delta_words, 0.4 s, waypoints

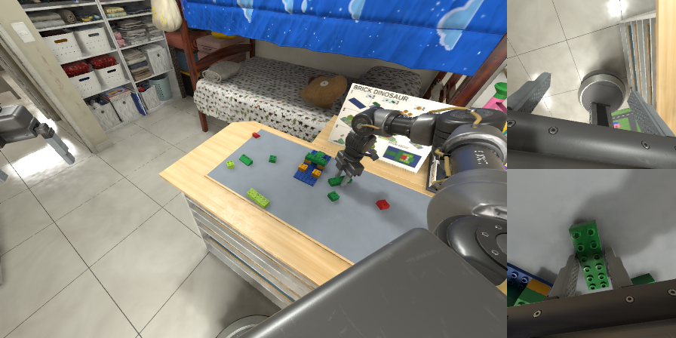R 375 626 546, 0 100 0, 23 0 -97, 38. L -469 294 293, 0 100 0, 90 0 44, 110. Base. Head -26 46. Camera 654, 0 72 70, 100 0 0

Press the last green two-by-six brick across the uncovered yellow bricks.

R up 11 close 19 L right 0 B500500500
